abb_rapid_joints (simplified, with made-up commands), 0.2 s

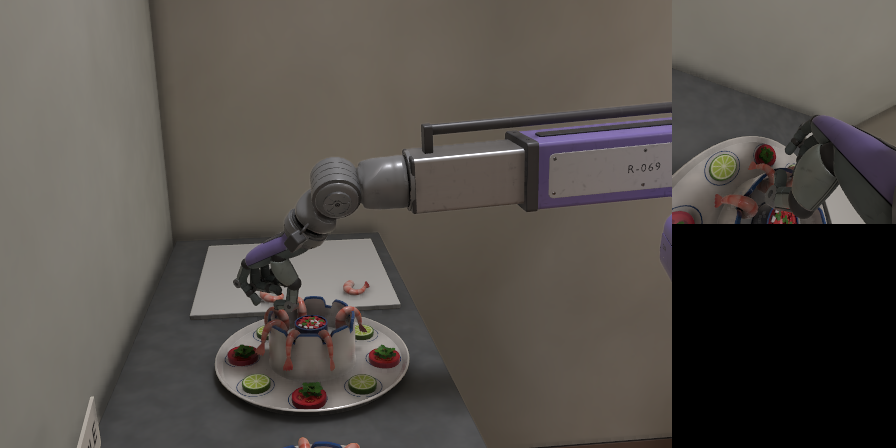R joints -19 86 131 -22 -55 38, 739 192 109, 0 0 -100, 98 -20 0, 9, tips 18 28 104, 17 68 106, 6 36 86, -9 31 79, -18 32 70. Torso joints 703. Base. Camera 396 1002 532, 26 -91 -31, -96 -27 -1
MoveAbsJ [-18.9,86.0,131.1,-21.8,-55.2,38.2], v10, fine, tool0;
g_MoveTo 9.4;
Set_thumb [17.7,27.5,103.7];
Set_index [17.4,68.2,105.6];
Set_middle [6.2,35.7,86.4];
Set_ring [-8.5,31.5,78.5];
Set_little [-18.2,32.2,70.2];
Set_torso [703.3];
Set_base [0.0,0.0,0.0];

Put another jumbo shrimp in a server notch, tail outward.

MoveAbsJ [-15.7,86.0,127.2,-6.4,-49.4,10.7], v400, fine, tool0;
g_MoveTo 9.3;
Set_thumb [17.6,27.1,104.5];
Set_index [17.1,67.9,105.5];
Set_middle [5.8,35.4,86.4];
Set_ring [-8.5,31.1,77.3];
Set_little [-17.8,32.7,70.3];
Set_base [-0.1,0.1,0.0];
